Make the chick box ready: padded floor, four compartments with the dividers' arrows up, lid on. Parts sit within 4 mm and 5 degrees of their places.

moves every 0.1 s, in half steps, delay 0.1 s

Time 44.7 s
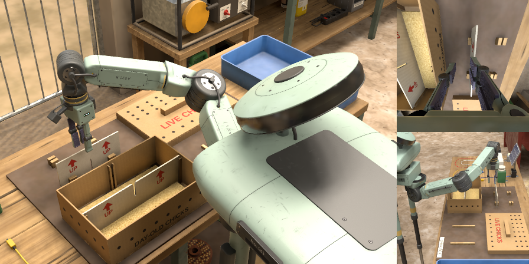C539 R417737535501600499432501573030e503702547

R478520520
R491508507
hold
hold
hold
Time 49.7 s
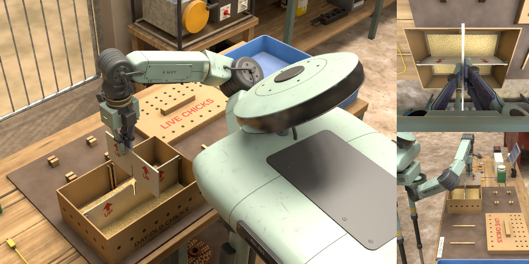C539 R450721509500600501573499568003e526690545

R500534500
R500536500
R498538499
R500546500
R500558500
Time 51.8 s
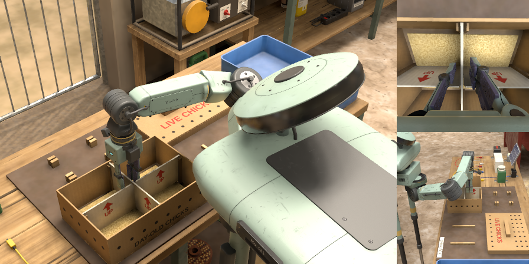C539 R450749509499600500573500568030e529703552

R503458510500500500520
R509446529500494500500
R515448548500488500500
R517464557500478500500
R519482560500468500500
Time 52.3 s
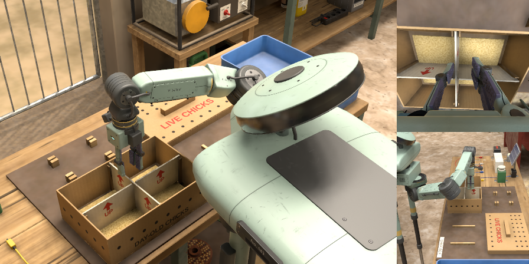C539 R452738515499600500570501572043e532701551

R520494567501462498500e531514503
R522500574501462498500e542502496
R524502579502462501500e548492490
R527506584502462501500e542506496
R529508585501462498500e536506496
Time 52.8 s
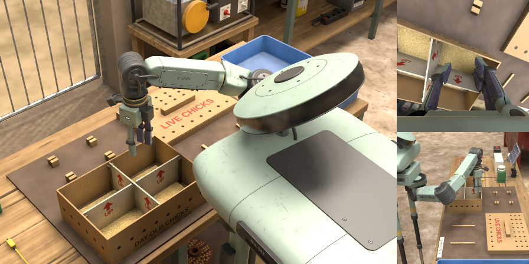C539 R457736534499600500543501590050e542704551

R528508587500462500500e534504493
R526506586502462501500e529506496
R527506584502462501500e524496492
R527508584503462499500e519498494
R528506587503462499500e513506498
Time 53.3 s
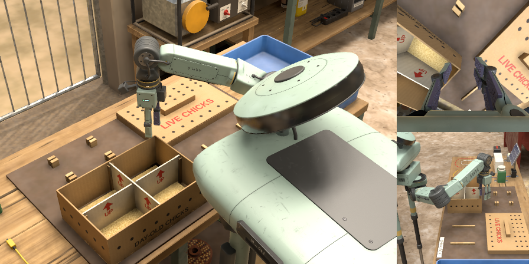C539 R464738557500600499509501600050e550705550

R526506586502462501500e510498497
R526508586502462501500e507500498
R527506584502462501500e499508504
R527506584502462501500
R527508584501462498500
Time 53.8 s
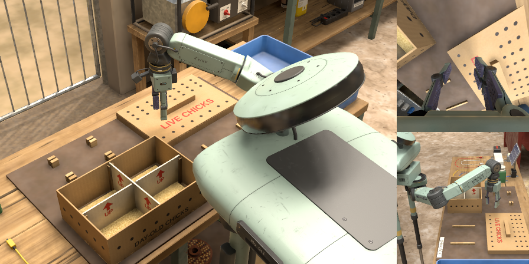C539 R471740580500600500475500597050e552706550

R527508584501462498500e483500505
R525512584502462501500e485490501
R524516581504462501500
R524526581502466501500
R523534578503474499500
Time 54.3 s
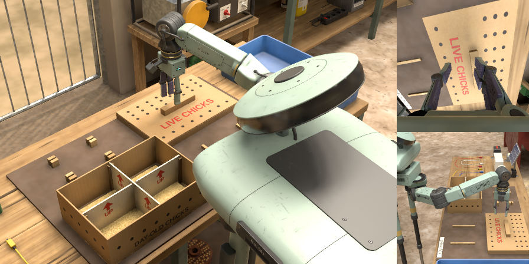C539 R479743602500600499443500582050e548708551

R517532559503484499500
R510524538502490501500
R504514518
hold
hold
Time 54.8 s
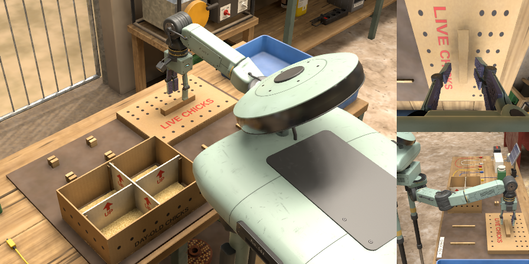C539 R483750616500600499432500573050e543712553

hold
R497514501
R497530501
R498538499
R500536500500500500468
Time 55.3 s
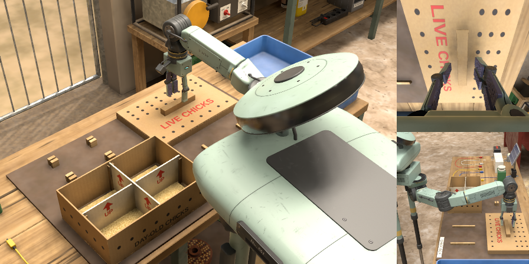C539 R482752616500600500432500573050e544713554

R500532500
R500528500
R500516500
hold
hold
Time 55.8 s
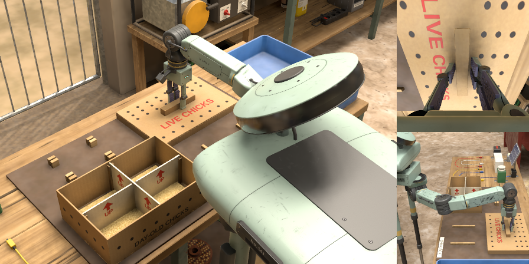C539 R482760616500600500432500573029e546717554

hold
hold
R500496500500500500491
R500476500
R500452500
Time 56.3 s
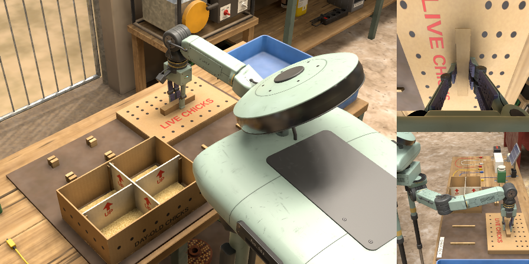C539 R482760616500600500432500573024e546717554

R499422497
R498402493
R493396478
R489400460
R483420434
